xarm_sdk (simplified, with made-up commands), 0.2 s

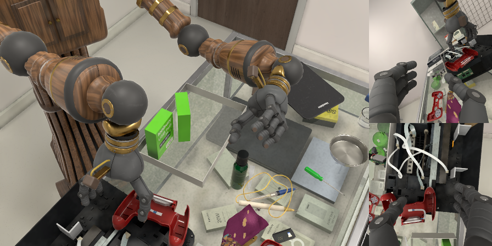R 770 -79 193, 19 -30 -94, -82 -57 2, 100, tips 0 -60 145, 23 58 147, 0 58 147, -23 58 147. L 799 220 248, 48 -88 1, -65 -36 -67, 57, tips 0 39 145, 23 -37 147, 0 -36 146, -23 -37 146. Camera 1135 -135 868, -54 32 -78, 51 86 0
right.set_servo_cartesian([770.1, -78.7, 192.7, 179.0, -20.7, -54.9])
right.set_gripper_position(672)
right.move_thumb(0.0, -59.7, 144.7)
right.move_index(23.0, 57.6, 147.0)
right.move_middle(0.0, 57.6, 147.0)
right.move_ring(-23.0, 57.6, 147.0)
left.set_servo_cartesian([799.1, 219.6, 248.2, -88.8, -47.8, -152.3])
left.set_gripper_position(386)
left.move_thumb(0.0, 38.5, 145.0)
left.move_index(23.0, -36.6, 146.5)
left.move_middle(0.0, -36.4, 146.5)
left.move_ring(-23.0, -36.6, 146.4)

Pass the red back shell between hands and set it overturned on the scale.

right.set_servo_cartesian([770.2, -78.7, 192.7, 179.0, -20.7, -54.9])
right.set_gripper_position(674)
right.move_thumb(0.0, -59.9, 144.6)
right.move_index(23.0, 58.0, 147.0)
right.move_middle(0.0, 58.0, 147.0)
right.move_ring(-23.0, 58.0, 147.0)
left.set_servo_cartesian([787.2, 250.2, 259.0, -77.6, -40.1, -161.0])
left.set_gripper_position(388)
left.move_thumb(0.0, 38.8, 145.3)
left.move_index(23.0, -36.5, 146.1)
left.move_middle(0.0, -36.5, 146.5)
